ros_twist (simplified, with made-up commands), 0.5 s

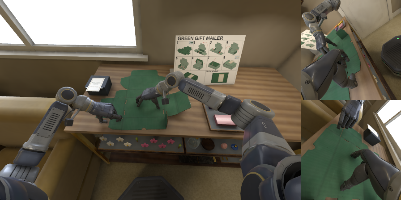R 519 -14 14, 2 2 -100, 23 97 3, 96, tips 15 -13 123, 24 105 124, 7 107 124, -10 41 66, -21 39 60. L 426 176 11, 0 -14 -99, 2 99 -14, 28, tips 16 -17 107, 16 -77 107, 6 -44 75, -9 -40 66, -21 -39 60. Base. Head -3 50. Camera 107 -4 556, 64 -3 -77, -5 -100 0

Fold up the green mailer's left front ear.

right_twist: {linear: {x: 0.000, y: 0.000, z: -0.003}, angular: {x: 0.00, y: 0.00, z: 0.00}}
right_gripper: {position: 0.096}
right_thumb: {thumb_x: 0.000, thumb_y: 0.000, thumb_z: 0.000}
right_index: {index_x: 0.000, index_y: 0.000, index_z: 0.000}
right_middle: {middle_x: 0.000, middle_y: 0.000, middle_z: 0.000}
right_ring: {ring_x: 0.000, ring_y: 0.000, ring_z: 0.000}
right_little: {little_x: 0.000, little_y: 0.000, little_z: 0.000}
left_twist: {linear: {x: 0.002, y: -0.001, z: -0.001}, angular: {x: 0.00, y: 0.00, z: 0.00}}
left_gripper: {position: 0.028}
left_thumb: {thumb_x: 0.000, thumb_y: 0.000, thumb_z: 0.000}
left_index: {index_x: 0.000, index_y: 0.000, index_z: 0.000}
left_middle: {middle_x: 0.000, middle_y: 0.000, middle_z: 0.000}
left_ring: {ring_x: 0.000, ring_y: 0.000, ring_z: 0.000}
left_little: {little_x: 0.000, little_y: 0.000, little_z: 0.000}
cmd_vel: {linear: {x: 0.000, y: 0.000}, angular: {z: 0.000}}
head: {pan: 0.00, tilt: 0.00}
